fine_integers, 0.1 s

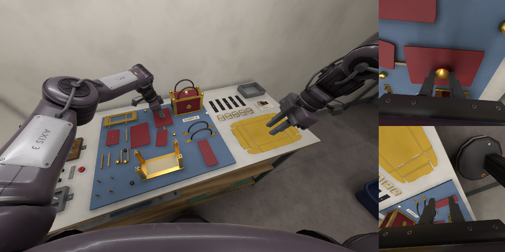R 435 -301 214, 2 34 -94, -100 8 0, 27. L 678 157 41, 4 -28 -96, 96 29 -5, 28. Base. Head 0 50. Camera 134 -1 588, 64 0 -77, 0 -100 0
43533,-30106,21424,-19418,21113,3452,2663,67810,15736,4150,17354,23586,-3011,2755,0,0,0,13,8716

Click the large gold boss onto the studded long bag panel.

43497,-30114,21414,-19418,21113,3452,2663,67766,15538,4075,17398,23655,-3104,0,-12,4,4,12,8708
